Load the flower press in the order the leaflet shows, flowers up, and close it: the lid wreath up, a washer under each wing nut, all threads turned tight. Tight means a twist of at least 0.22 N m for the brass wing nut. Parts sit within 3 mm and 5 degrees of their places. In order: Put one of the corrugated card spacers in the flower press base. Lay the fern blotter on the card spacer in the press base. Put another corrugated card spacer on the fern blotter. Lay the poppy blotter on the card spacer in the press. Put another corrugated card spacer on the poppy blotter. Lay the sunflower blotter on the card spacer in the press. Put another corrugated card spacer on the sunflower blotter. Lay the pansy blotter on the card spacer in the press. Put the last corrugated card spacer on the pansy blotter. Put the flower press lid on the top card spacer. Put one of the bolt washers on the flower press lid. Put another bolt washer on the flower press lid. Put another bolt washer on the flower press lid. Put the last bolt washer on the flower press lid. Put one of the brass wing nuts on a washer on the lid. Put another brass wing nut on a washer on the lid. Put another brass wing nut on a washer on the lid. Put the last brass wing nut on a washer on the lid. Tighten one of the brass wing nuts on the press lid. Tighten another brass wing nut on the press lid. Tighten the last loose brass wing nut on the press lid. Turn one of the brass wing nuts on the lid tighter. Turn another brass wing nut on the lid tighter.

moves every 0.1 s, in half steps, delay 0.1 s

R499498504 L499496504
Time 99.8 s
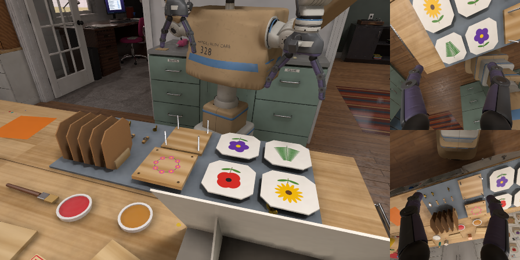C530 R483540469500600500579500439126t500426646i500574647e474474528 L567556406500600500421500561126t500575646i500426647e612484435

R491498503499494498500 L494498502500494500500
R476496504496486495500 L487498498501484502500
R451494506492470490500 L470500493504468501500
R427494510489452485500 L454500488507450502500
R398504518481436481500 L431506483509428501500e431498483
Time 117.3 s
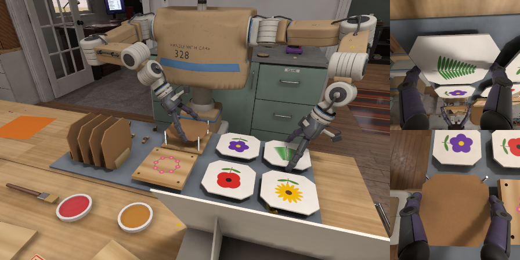C530 R496604434559579481470499405126t500424646i500577645e409544476 L574611406463592512469500405126t500577644i500423644e623526445

R499534504 Lt500494502
R499522503t500504501i500494502 L499496503
Rt500501501i500498501 L499488503
Rt500499499i500501499 L495478504
Rt500497498i500503498 L482462508
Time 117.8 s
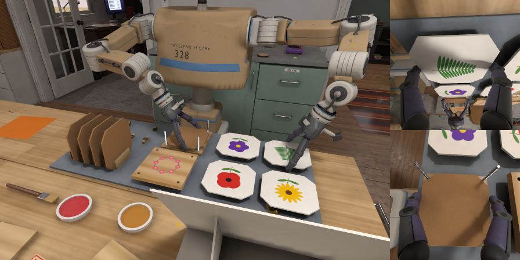C530 R496611434559579480470499405126t500424645i500577644e409550477 L574611406463592512469500405126t500576645i500423645e623525445

R497494505t500495497i500505497 L465450516
R497484505t500490493i500509494 L444442521
R499466503t500493495i500505497 L429442526
R496442501t500496497 L417448530
R489424506496496501500 L410456535
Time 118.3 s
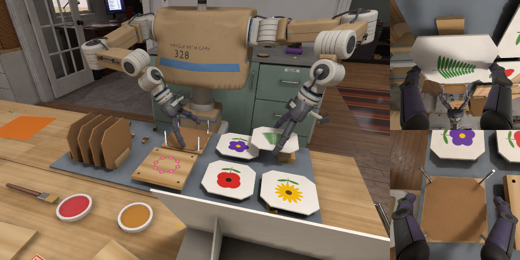C530 R496607434559579480469499405126t500415639i500585640e409548477 L561597410463592511470499405126t500576645i500423645e622521445

R470418512491490499500e467450509 L407470536
R449420519484482497500 L399482538
R424432526475472496500 L395492540e439484464
R407446530470464498500 L395496540
R396458531463458502500 L396498537
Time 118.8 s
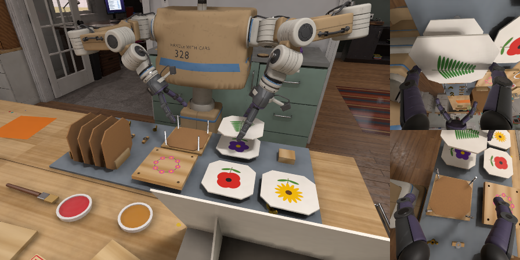C530 R483588438563574478484485402126t500414639i500585640e396537482 L535592420463592512469500405126t500576645i500423645e610517437

R389468529457452504500 L395498538
R384480525453446510500 L397498539
R382490521448444515500 L399498538
R380494520445442519500 L401498538
R380496520445440519500e466476567 L408498535e410494488
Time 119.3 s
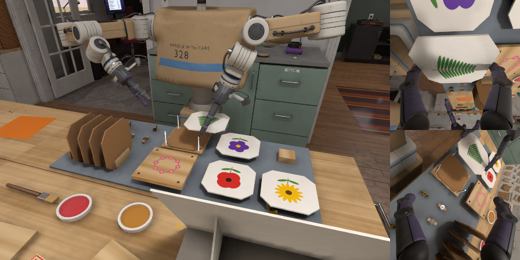C530 R454582444567571477530446421126t500414639i500585640e377534503 L507593429463592512469500405126t500576645i500423645e589516428

R382494521445440519500 L429498526
R382494519445440519500 L449498519
R382494519446442521500 L472498512
R382496519444440521500 L491498505
R390498512444440521500
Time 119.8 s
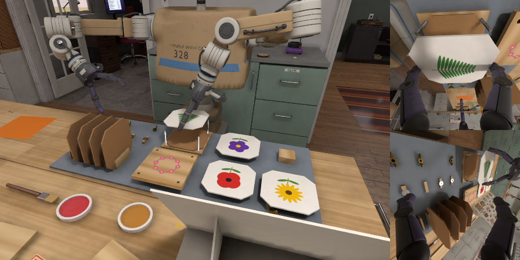C530 R422581448568570478568429481126t500414639i500585640e369529520 L492593434463592512469500405126t500576645i500423645e572515427

R398500499442438522500
R415506474442438522500
R435512450440436522500e535466416
R450518428436434524500e553472393
R462522412432432525500e568490384
